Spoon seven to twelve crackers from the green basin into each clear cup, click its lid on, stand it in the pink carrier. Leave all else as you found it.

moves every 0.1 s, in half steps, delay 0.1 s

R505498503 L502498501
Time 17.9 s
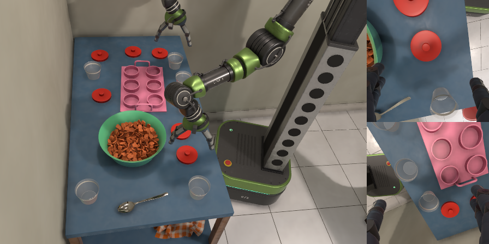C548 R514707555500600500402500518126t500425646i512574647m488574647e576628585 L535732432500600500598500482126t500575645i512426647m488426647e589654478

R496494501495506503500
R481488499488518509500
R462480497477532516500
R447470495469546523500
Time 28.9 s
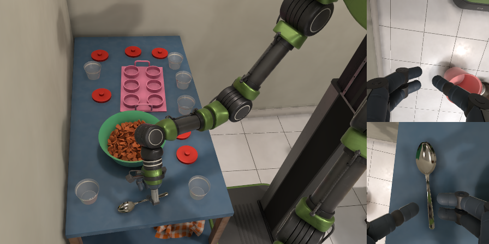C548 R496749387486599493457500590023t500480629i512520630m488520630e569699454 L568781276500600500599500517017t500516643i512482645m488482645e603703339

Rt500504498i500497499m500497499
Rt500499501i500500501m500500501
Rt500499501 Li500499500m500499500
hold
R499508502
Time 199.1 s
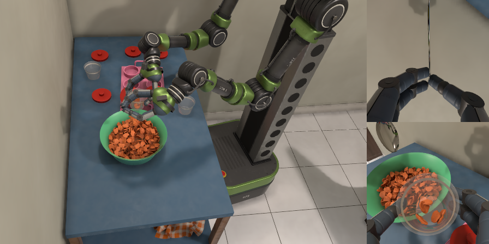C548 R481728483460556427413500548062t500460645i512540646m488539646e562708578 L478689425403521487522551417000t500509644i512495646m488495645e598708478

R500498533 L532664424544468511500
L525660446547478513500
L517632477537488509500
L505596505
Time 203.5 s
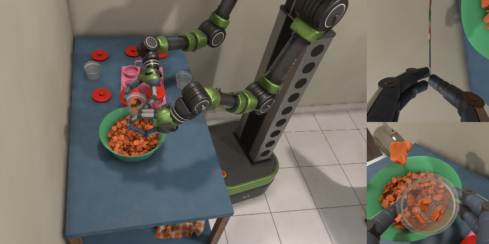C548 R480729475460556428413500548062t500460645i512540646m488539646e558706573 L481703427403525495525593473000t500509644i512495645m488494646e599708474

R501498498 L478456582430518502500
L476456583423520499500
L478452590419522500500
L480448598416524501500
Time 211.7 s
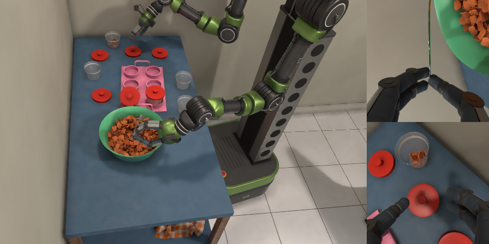C548 R472739607460591512547510588053t500464646i512535647m488535647e583713596 L485720427402519495520590461000t500509644i512495646m488494646e609711480

R635520479476526438500t500506499i500495499m500495499
R607516482481522449500t500501500i500499500m500499500
R579514488486516460500t500505499i500496499m500496499
R547508492492510475500t500502500i500498500m500497500
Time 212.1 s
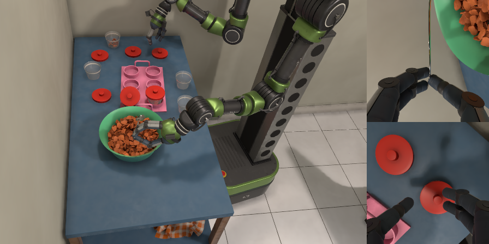C548 R494743603492600502562503579043t500469645i512530646m488530646e588713594 L485720427402519495520590461000t500509644i512495646m488494646e609711480

Rt500503500m500498500
Rt500500501
R502500501
Rt500499500
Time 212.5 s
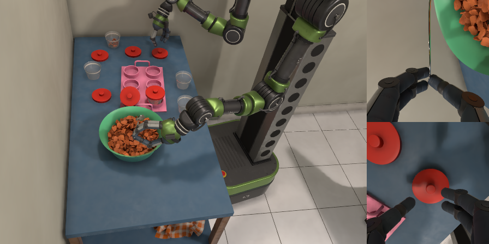C548 R498744603500600500564500577040t500471646i512528646m488528646e589713594 L485720427402519495520590461000t500509644i512495646m488494646e609711480

hold
hold
R502516501
R504534501
R507552502
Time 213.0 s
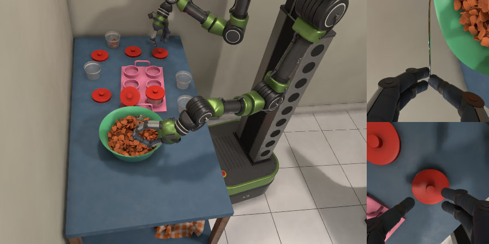C548 R499746603500600500564500577040t500471645i512528646m488528646e590713594 L485720427402519495520590461000t500509644i512495646m488494646e609711480

R507560502
R507558502
R505548503
R503530503
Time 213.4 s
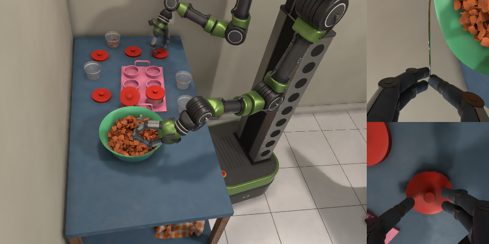C548 R499755603501600500564500577040t500471645i512528646m488528646e592713593 L485720427402519495520590461000t500509644i512495646m488494646e609711480

R502514501
hold
Rt500504500i500497500m500496500
Ri500496500
hold
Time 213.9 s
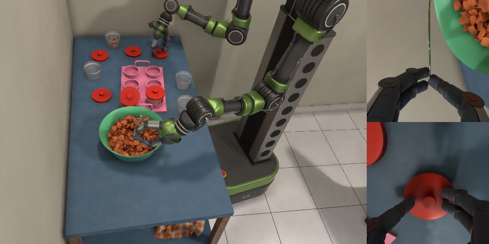C548 R499757603500600500564500577038t500472645i512527646m488527646e593713593 L485720427402519495520590461000t500509644i512495646m488494646e609711480

Rt500504500i500496500m500496500
Rt500505500i500496500m500496500
Rm500496500
Rt500505500i500496500m500496500
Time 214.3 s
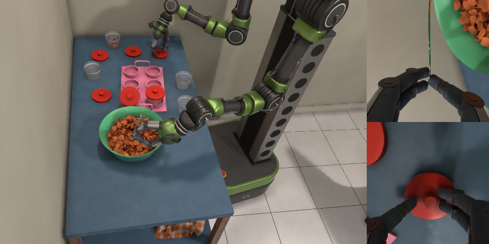C548 R499757603500600500564500577031t500475645i512523646m488523646e593713593 L485720427402519495520590461000t500509644i512495646m488494646e609711480

Rt500505500i500496500m500496500
Rm500496500
Rt500505500i500496500m500501500
R502502501t500504500i500496500
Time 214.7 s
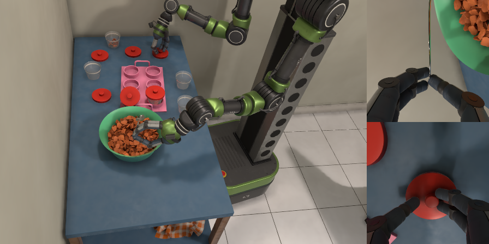C548 R499757603500600500564500577022t500480645i512519646m488520646e593713593 L485720427402519495520590461000t500509644i512495646m488494646e609711480

Rt500504500
Rt500505500i500501500
hold
Rt500505500
Rt500505500
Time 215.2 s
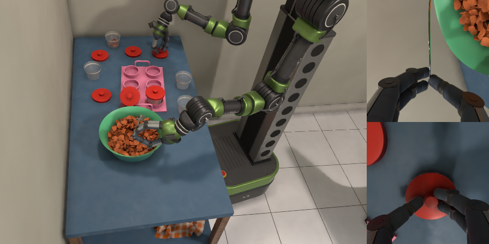C548 R499757603500600500564500577018t500485645i512518646m488522646e593713593 L485720427402519495520590461000t500509644i512495646m488494646e609711480

hold
Rt500505500
Rt500504498i500496499m500495499
Rt500514492i500486495m500485495
